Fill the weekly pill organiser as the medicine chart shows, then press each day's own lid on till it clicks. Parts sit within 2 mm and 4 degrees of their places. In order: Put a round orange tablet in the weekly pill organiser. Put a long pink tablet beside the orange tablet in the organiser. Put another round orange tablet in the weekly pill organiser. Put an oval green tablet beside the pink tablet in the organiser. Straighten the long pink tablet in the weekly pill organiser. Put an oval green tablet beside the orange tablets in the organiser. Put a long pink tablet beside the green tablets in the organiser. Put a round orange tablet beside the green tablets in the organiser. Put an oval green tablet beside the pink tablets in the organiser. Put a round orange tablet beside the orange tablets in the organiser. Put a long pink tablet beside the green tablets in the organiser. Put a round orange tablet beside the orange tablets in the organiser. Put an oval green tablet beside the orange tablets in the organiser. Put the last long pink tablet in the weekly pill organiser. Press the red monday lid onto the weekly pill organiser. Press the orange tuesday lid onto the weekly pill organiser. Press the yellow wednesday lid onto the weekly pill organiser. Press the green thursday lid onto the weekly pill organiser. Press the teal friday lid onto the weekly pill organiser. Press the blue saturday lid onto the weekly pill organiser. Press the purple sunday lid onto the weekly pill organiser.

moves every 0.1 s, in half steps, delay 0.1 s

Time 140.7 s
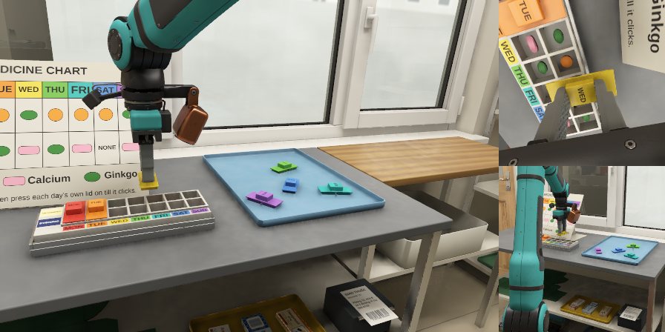C519 R450562402500600501464499593029

R451524434
R472530463
R489526485500500500500
hold
hold
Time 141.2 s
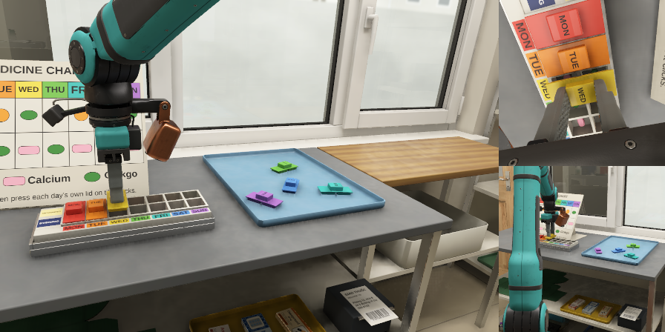C519 R444566394500600500463500593029

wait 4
R504498500
hold
hold
R504498502
hold
hold
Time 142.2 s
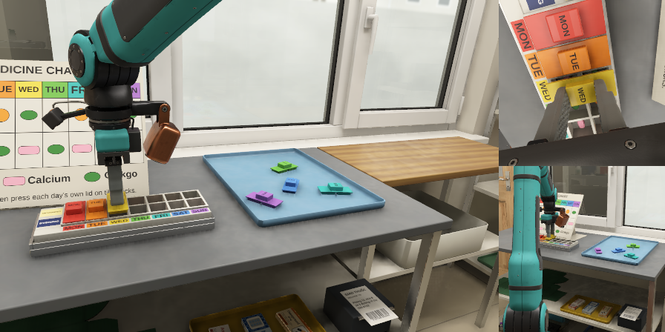C519 R444567394500600500462500593029

hold
R501500498
R501504498
R501508498
R503512499
R503518499
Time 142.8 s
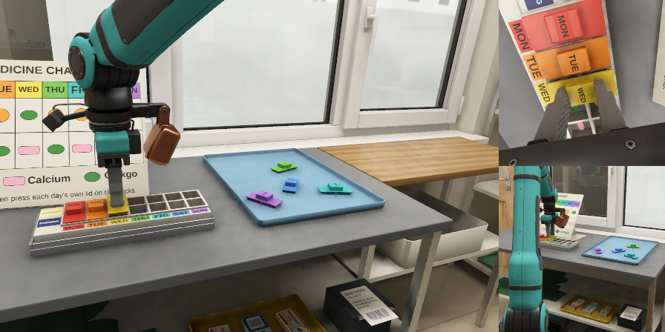C519 R444568394500600500462500593029

R503522499
hold
hold
R503508499
R503502499
R503500499
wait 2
R503500499500498500515
hold
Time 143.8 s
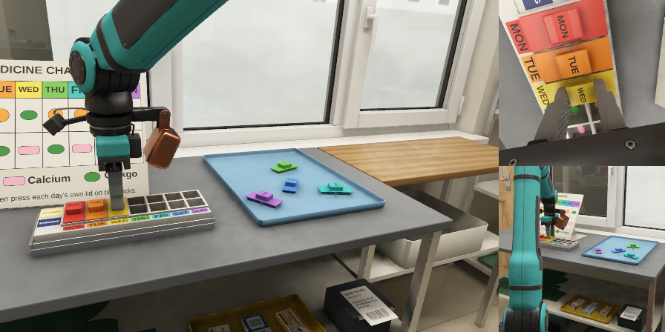C519 R444569394500600500462500593029

hold
hold
R504492502
R510476508
R522458520500494500500
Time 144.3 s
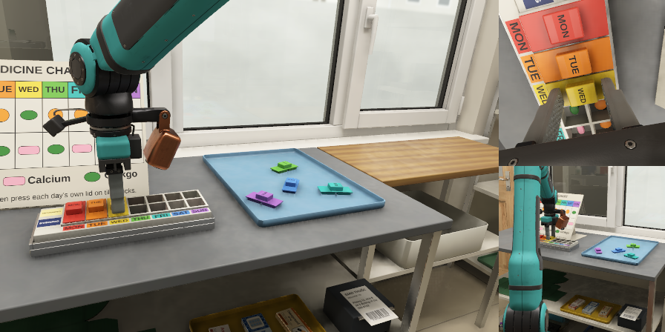C519 R444569394500600500462500592044

R553454550500480500500
R586462584500462500500
R614478613500442500500
R628488627500428500500
R635494632500414500500
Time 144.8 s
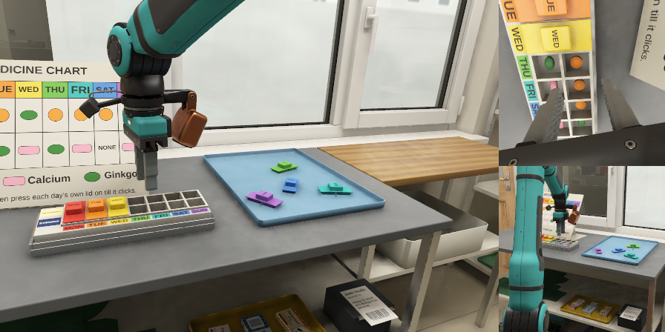C519 R459563409500600500439500580044

R638496633500406500500
R637498634501398499500
R638498633502394499500
R637498635502392499500
R637498633502392499500
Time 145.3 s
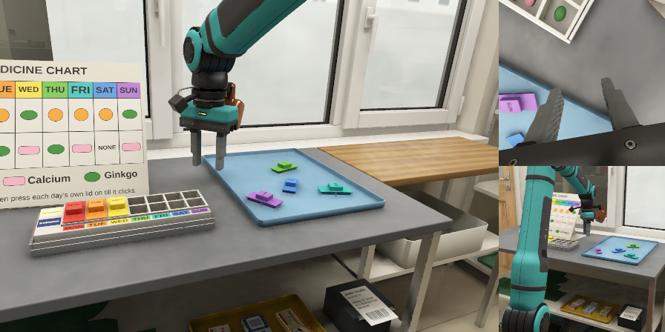C519 R485563435500600499403500525044

R636498634502394499500
R635500634502398500500
R636498633502404500500
R634502631502414500500
R623508618503428499500
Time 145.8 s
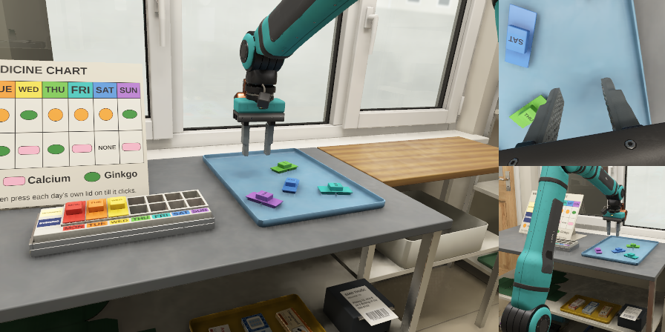C519 R511563461499600500409499459044

R606520602501444498500
R576532573501462498500
R546540546501476498500
R523534523
hold
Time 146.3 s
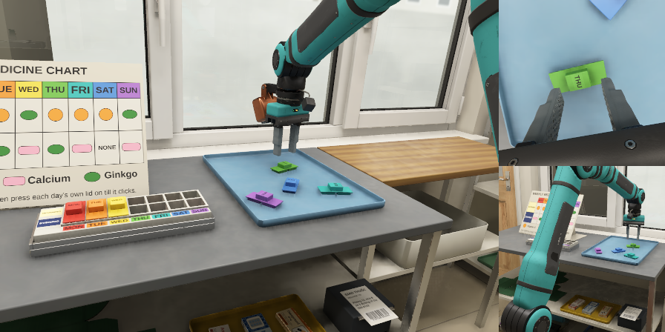C519 R526569475500600500423500436044

hold
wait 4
R498496496
R497496495
hold
hold
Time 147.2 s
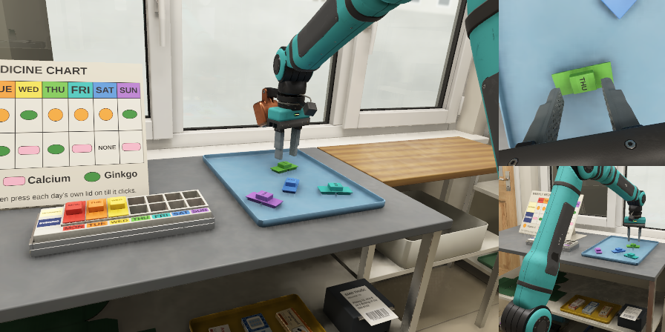C519 R526570476500600500423500436044

hold
hold
R498518499
R498536499
R498542499
R498532499
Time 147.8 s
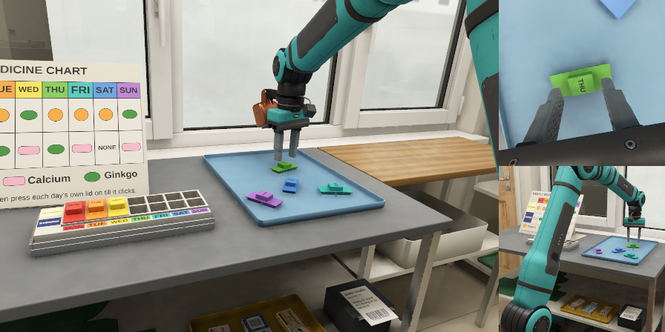C519 R526573476500600500423500436044

hold
R500504497500500500476
hold
hold
hold
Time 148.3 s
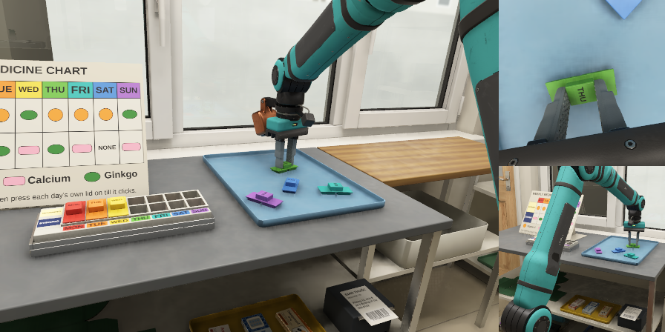C519 R525577476500600500423500436029

R500494497
R500470497
R495444493502504501500
R473416470502518501500
R444406440500538500500
R410424405500562500500
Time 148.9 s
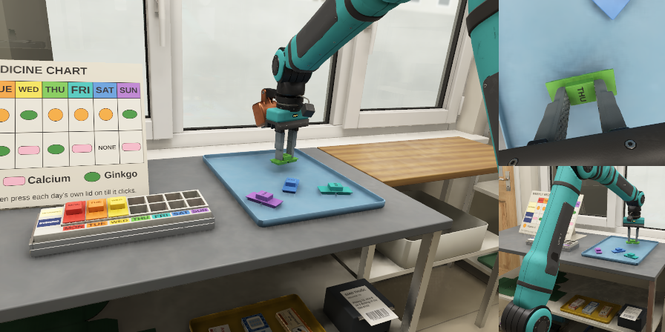C519 R523567472500600500419500441029

R389450380500582500500
R377476367500598500500
R373490360499608502500
R371496360499616502500
R370496359500622502500
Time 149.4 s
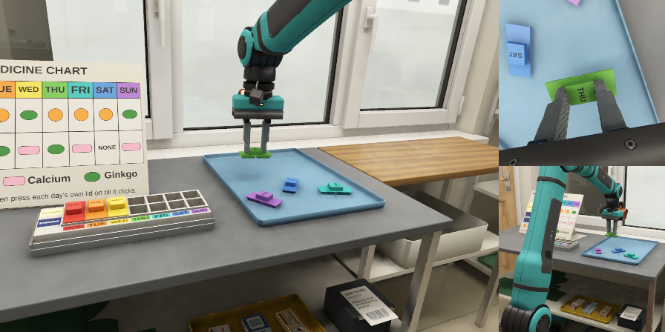C519 R500561448500600501400500501029

R369498359498622502500
R370496358498622500500
R372498358498616501500
R372498360498608501500
R372498361498594501500
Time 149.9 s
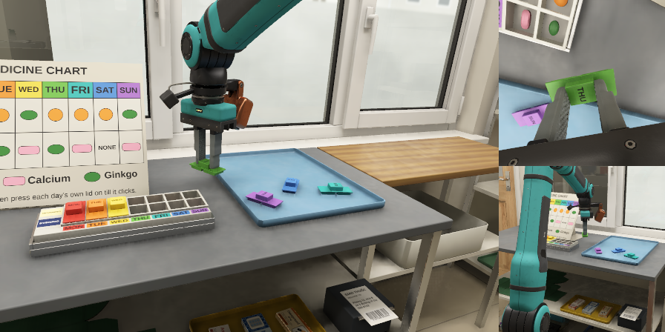C519 R475561421500600501431500572029

R376500367499580501500
R389506378499554502500
R405514398499532502500
R434526429
R462534457
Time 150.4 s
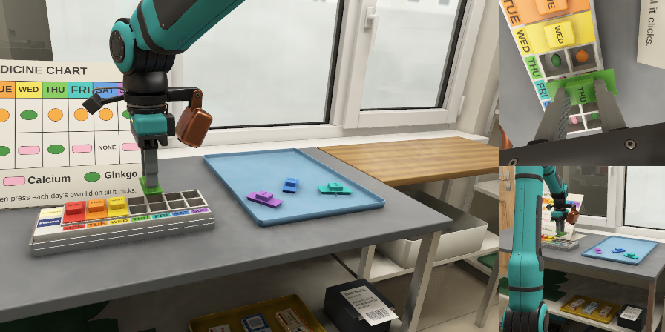C519 R454563399500600501462500592029

R484528480
hold
hold
hold
hold
hold
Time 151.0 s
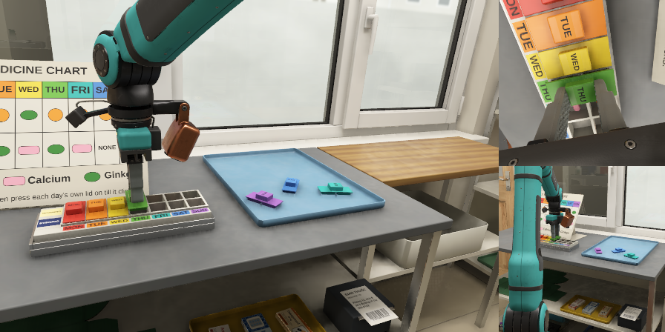C519 R452567397500600500462500592029

R502498501
R504498502
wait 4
R504502500
R504506500
R504510500
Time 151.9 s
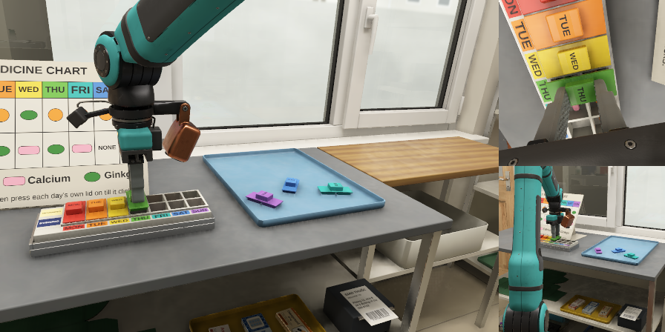C519 R452567397500600500462500592029

R504512502
R502518501
R503520499
R503518499
R503512499
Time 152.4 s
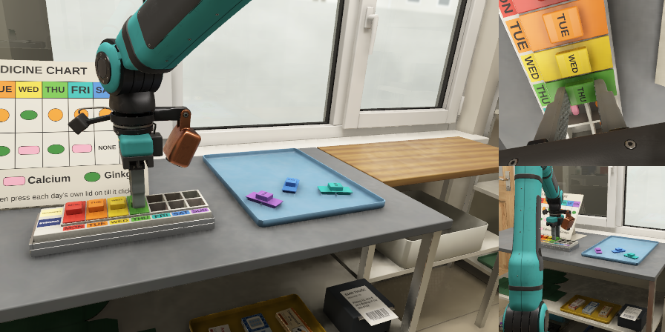C519 R452570397500600500462500592029

R503506499
R503500499
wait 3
R502498501502500501515
hold
hold
R503496499
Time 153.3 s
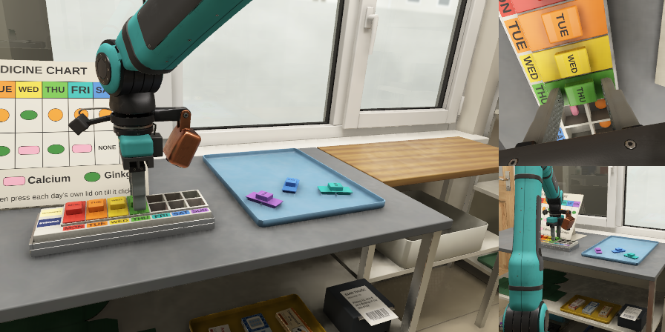C519 R452570397500600500462500592044

R504494500
R510478502
R524460510500496500500
R563454526500488500500
R605462546500476500500
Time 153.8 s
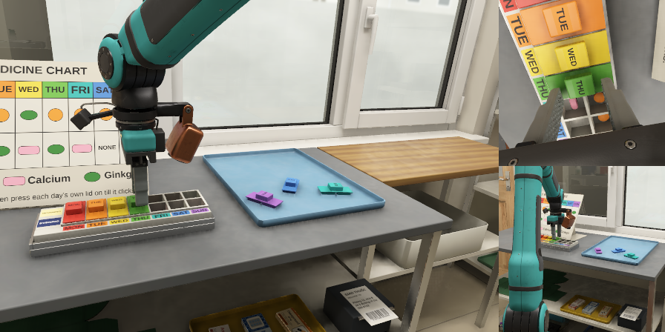C519 R454567398500600500461500592044

R639478560500462500500
R657488570500452500500
R664494571500442500500
R668498571501438498500
R668498571501432498500
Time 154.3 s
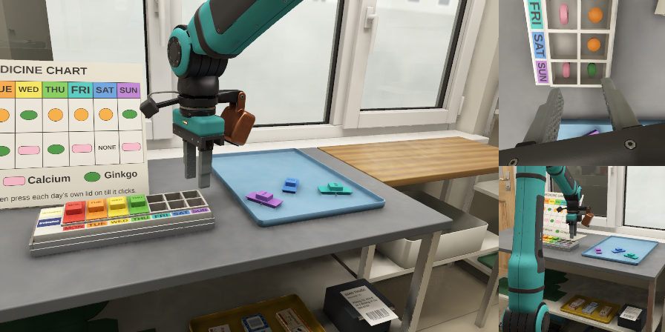C519 R483563411499600500434500575044

R668498572501430498500
R670498573501428499500
R668498574502428499500
R668498573502428499500
R668498573502430499500
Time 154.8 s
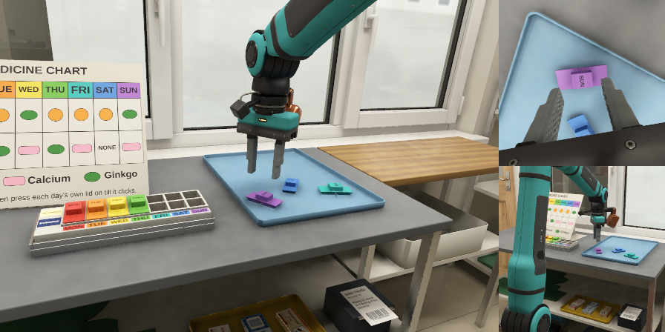C519 R515563425499600499407499537044

R666498572501436497500
R662500571501442498500
R647510564502452498500
R628520555502462498500
R590534537502476498500
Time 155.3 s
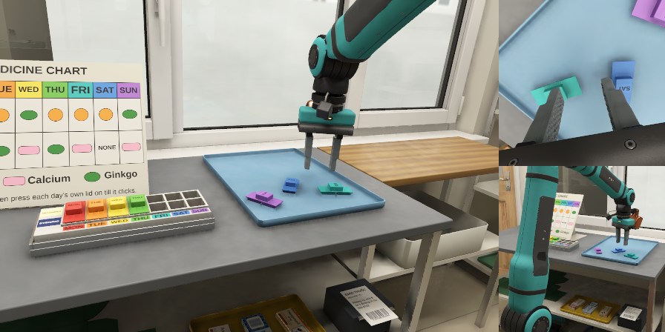C519 R545565438499600499400499500044

R556540524502486498500
R526532511
hold
R504506500
hold
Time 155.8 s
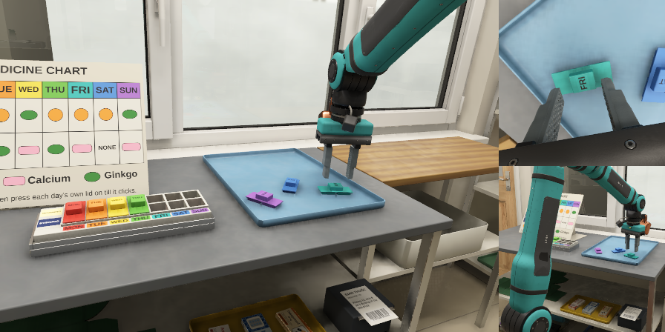C519 R552570442500600500400500494044

R500498498500498500500
hold
R498498498
R498498498500500500500
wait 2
R498518498
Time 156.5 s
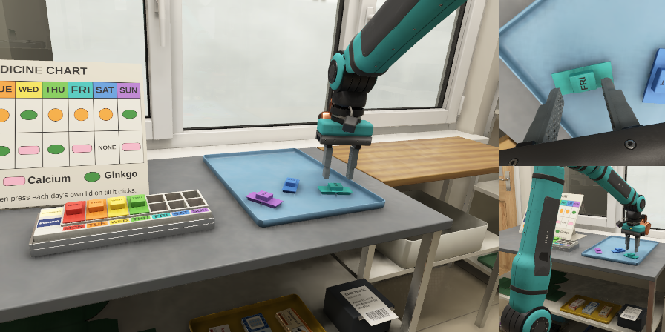C519 R552570442500600500400500494044

R496534498
R496540496
R498530498
R500516498
R500506498500500500476
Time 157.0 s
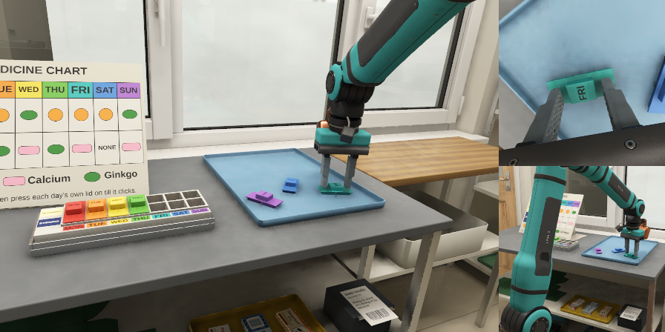C519 R552576442500600500400500494044

hold
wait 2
R500494498
R498472498
R494446496502498500500
R467418484502482500500
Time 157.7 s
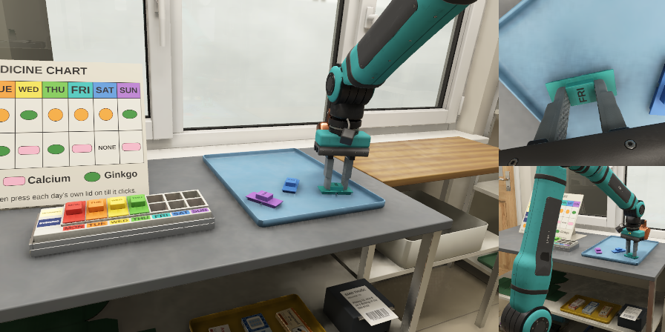C519 R552575442500600500400500494029

R434406468502462500500
R392422449500436500500
R362450435500416500500
R344476428498398500500
R337490426500388500500
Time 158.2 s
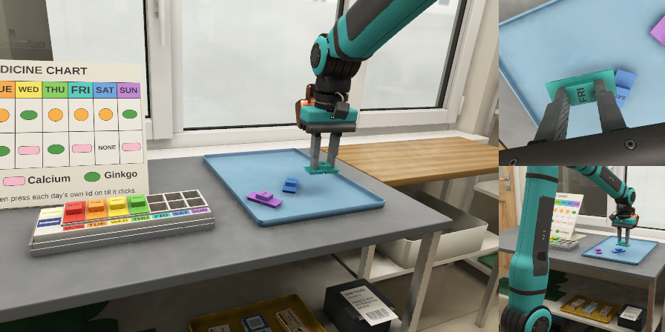C519 R536562434500600501408500461029

R337496424499382502500
R339498423499378502500
R339498424499378501500
R337498425498378501500
R336498425498382501500
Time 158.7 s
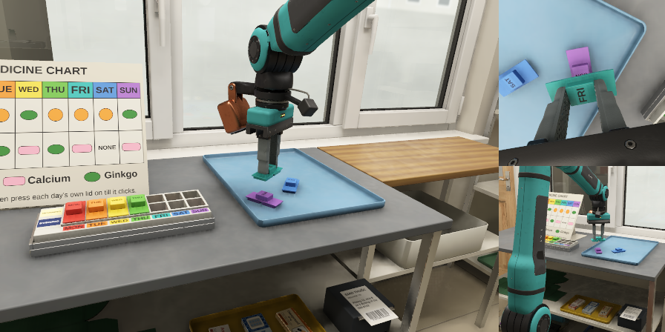C519 R505561420501600501463501407029

R334500423498388501500
R336500424498402502500
R341502426498418502500
R358508434500446502500
R382518446499470502500
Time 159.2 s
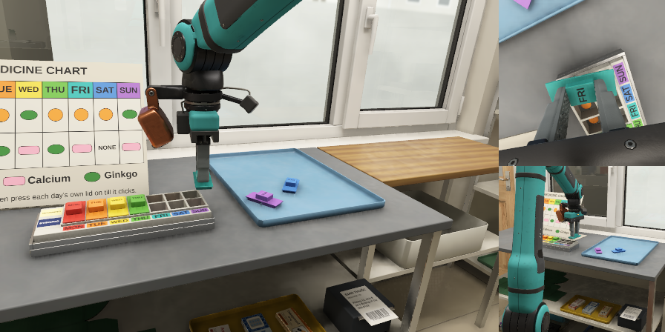C519 R473561406500600500530500405029

R418528462
R453532477
R479528489
hold
hold
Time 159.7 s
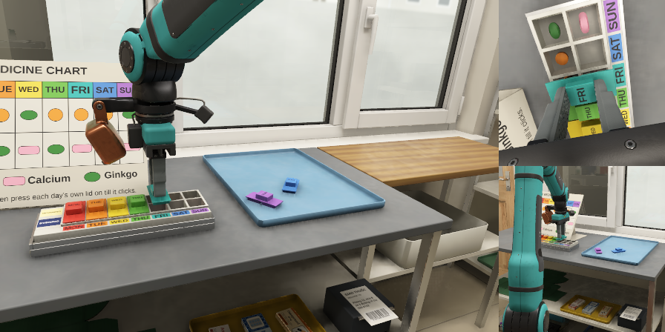C519 R460566400500600500538500408029

hold
hold
R503502499
R503506499500498500500
R503512499
R501514498
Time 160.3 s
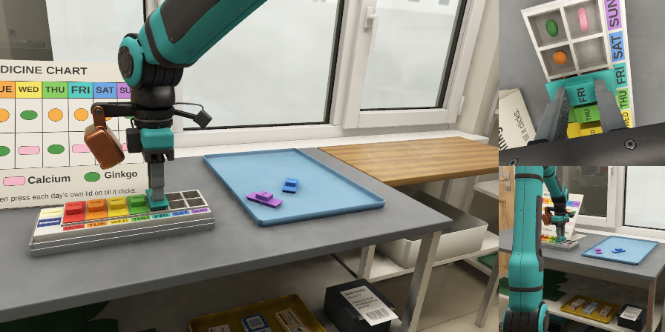C519 R460568400500600500539500408029

R501520498
R501522498
R503518499
R502514501
R502508501
R502502501
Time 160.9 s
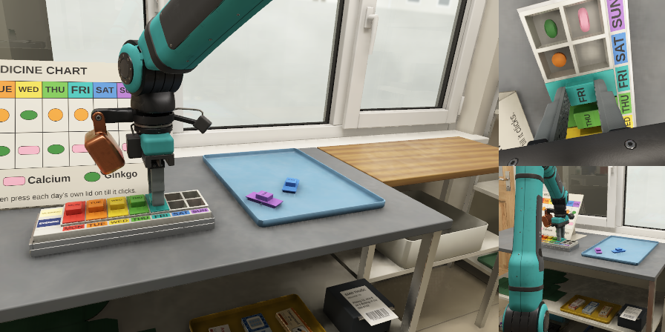C519 R460570400500600500539500408029

R502500501
hold
hold
hold
R501500498502500501515
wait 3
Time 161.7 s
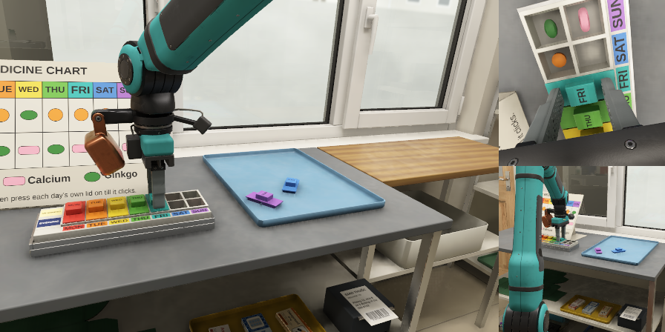C519 R460570400500600500539500408044

R506486502
R512466507500502500500
R537454524500506500500
R575456549500514500500
R613470573500524500500
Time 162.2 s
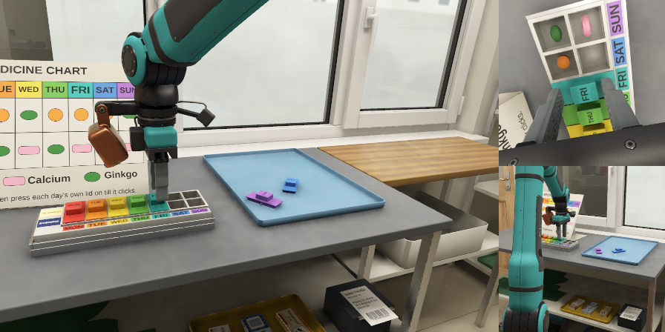C519 R464565403500600500537500407044

R636482590500532500500
R648492597500540500500
R651496601500544500500
R652498600500548500500
R652498600500548498500
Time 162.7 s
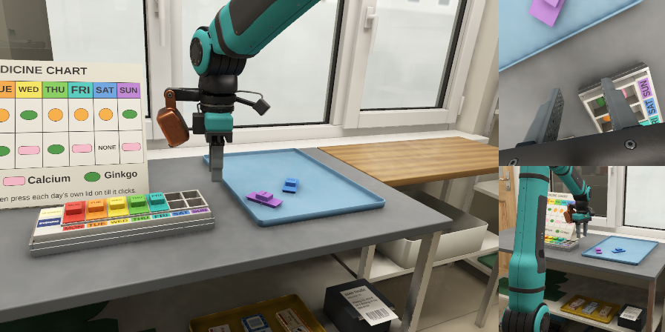C519 R490563421499600500512500401044

R653498599500548498500
R651500599500544498500
R643506593502540498500
R626516583502532498500
R599526564502524498500
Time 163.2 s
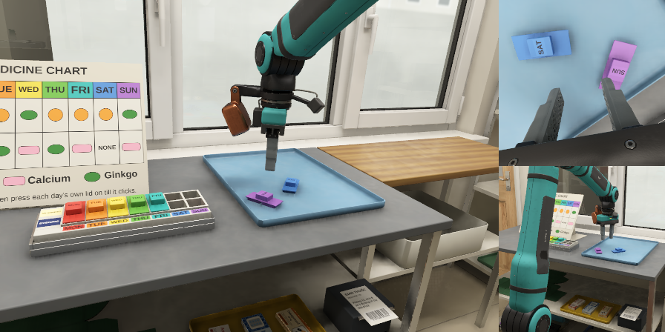C519 R518564440499600500483499401044

R566538544
R537538523
R516528509502504500500
hold
hold
